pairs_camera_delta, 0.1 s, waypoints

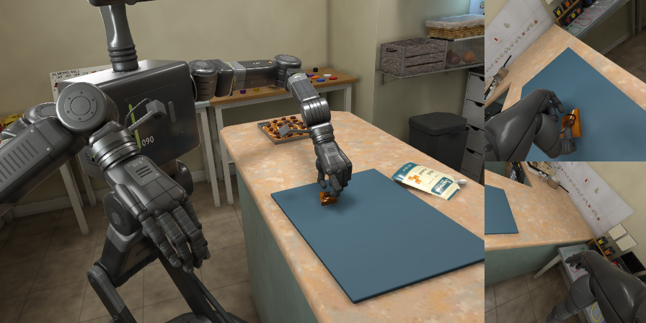R -103 119 547, 10 90 42, 79 18 -58, 96, tips 15 -12 123, 21 106 124, 4 106 125, -13 107 122, -28 104 102. L 233 86 986, 10 90 42, -28 -38 88, 18, tips 17 -24 106, 17 -70 107, 6 -44 74, -10 -40 66, -22 -40 59. Base. Camera 1458, -10 -90 -42

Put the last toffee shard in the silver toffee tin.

R: position x=+0 y=+0 z=+0 | L: position x=+0 y=-1 z=+0 rotation rx=-0.1 ry=-0.1 rz=-0.1 grip=-1 thumb thumb_x=+0 thumb_y=+0 thumb_z=+0 index index_x=+0 index_y=+0 index_z=+1 middle middle_x=+0 middle_y=+0 middle_z=-1 ring ring_x=+0 ring_y=+0 ring_z=-1 little little_x=+0 little_y=+0 little_z=+0 | base forward=+1 left=+0 turn_left=+0.0
